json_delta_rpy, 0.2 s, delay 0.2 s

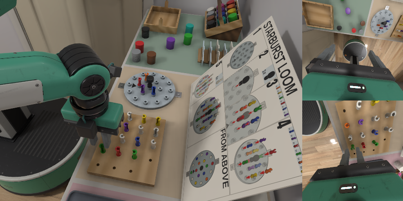R 598 -309 862, 0 0 -100, 100 0 0, 22. L 551 154 1119, 0 0 -100, 0 -100 0, 110. Camera 756 -556 1302, -12 67 -73, 98 22 4

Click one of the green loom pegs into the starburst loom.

{"right": {"position": {"x": 0.0, "y": 0.2, "z": -11.5}}, "left": {"position": {"x": 0.0, "y": -0.1, "z": 0.0}}}
